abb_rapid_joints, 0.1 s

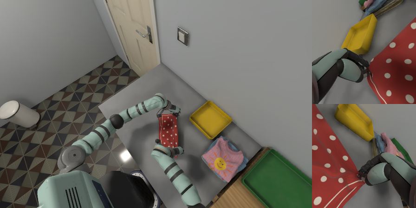R joints 88 29 -79 99 88 -122 156, 518 -16 48, 0 0 -100, 90 -43 0, 0, tips 14 39 102, 17 47 105, 3 45 104. L joints 62 33 -22 66 81 -82 4, 674 179 48, 1 -1 -100, -76 65 -2, 0, tips 14 -37 102, 22 -47 105, 4 -43 104. Torso joints 192. Base. Camera 394 -127 983, 22 43 -88, 78 -61 -11
T_ROB_R: MoveAbsJ [88.2,29.1,-79.1,99.3,88.2,-122.3,156.0], vmax, fine, tool0;
T_ROB_R: g_MoveTo 0.0;
T_ROB_R: Set_thumb [13.5,38.8,102.0];
T_ROB_R: Set_index [17.3,47.4,105.5];
T_ROB_R: Set_middle [3.5,44.9,104.0];
T_ROB_L: MoveAbsJ [61.6,32.7,-21.6,65.9,81.0,-81.9,3.7], vmax, fine, tool0;
T_ROB_L: g_MoveTo 0.0;
T_ROB_L: Set_thumb [14.4,-37.2,102.0];
T_ROB_L: Set_index [21.6,-46.6,105.1];
T_ROB_L: Set_middle [4.3,-42.8,103.5];
Set_torso [192.2];
Set_base [0.0,0.0,0.0];

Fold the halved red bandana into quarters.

T_ROB_R: MoveAbsJ [87.0,29.3,-79.8,98.5,86.7,-121.6,156.5], vmax, fine, tool0;
T_ROB_R: Set_thumb [16.2,58.1,91.7];
T_ROB_R: Set_index [16.5,28.3,96.2];
T_ROB_R: Set_middle [3.9,38.1,100.3];
T_ROB_L: MoveAbsJ [61.5,31.1,-21.9,64.0,79.2,-79.3,1.9], vmax, fine, tool0;
T_ROB_L: Set_thumb [15.9,-56.7,91.3];
T_ROB_L: Set_index [16.1,-29.8,97.0];
T_ROB_L: Set_middle [3.7,-38.4,101.0];
